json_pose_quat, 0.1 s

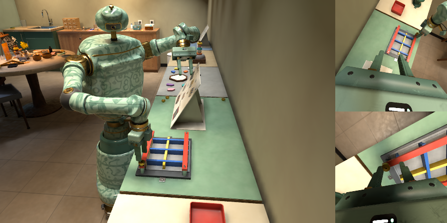R 610 -299 88, 1 -1 -100, -40 92 -2, 46. L 556 49 332, 47 -43 -77, -67 -74 0, 40. Base. Camera 1192 -777 652, -60 66 -45, 74 67 -2
{"right": {"position": [0.610, -0.299, 0.088], "rotation": [0.004, -0.206, 0.979, -0.007], "gripper": 0.046}, "left": {"position": [0.556, 0.049, 0.332], "rotation": [0.122, 0.878, -0.339, 0.315], "gripper": 0.040}, "base": [0.000, 0.000, 0.000]}

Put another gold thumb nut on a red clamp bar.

{"right": {"position": [0.579, -0.262, 0.098], "rotation": [0.004, -0.265, 0.964, -0.007]}}
